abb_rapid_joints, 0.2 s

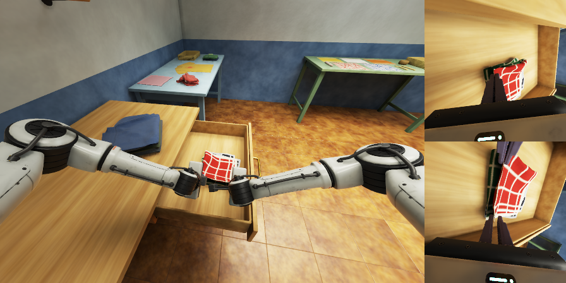R joints 76 24 -115 105 28 -74 23, 510 -101 719, 61 -8 -79, 78 -14 62, 13. L joints 85 18 -126 100 31 -55 15, 536 51 719, 60 -11 -79, 78 -14 61, 2. Torso joints 311. Base. Head 0 42. Camera 154 0 1287, 74 0 -67, 0 -100 0
T_ROB_R: MoveAbsJ [75.7,23.9,-114.8,105.2,28.0,-74.4,23.0], vmax, fine, tool0;
T_ROB_R: g_MoveTo 12.6;
T_ROB_L: MoveAbsJ [85.4,17.8,-125.5,99.6,30.9,-55.3,14.6], vmax, fine, tool0;
T_ROB_L: g_MoveTo 1.9;
Set_torso [311.2];
Set_base [0.0,0.0,0.0];
Set_head [-0.1,42.1];

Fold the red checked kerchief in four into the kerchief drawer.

T_ROB_R: MoveAbsJ [75.9,23.9,-114.7,105.6,28.1,-74.8,23.1], vmax, fine, tool0;
T_ROB_R: g_MoveTo 14.3;
T_ROB_L: MoveAbsJ [85.6,17.9,-125.4,100.1,31.0,-55.5,14.6], vmax, fine, tool0;
T_ROB_L: g_MoveTo 14.9;
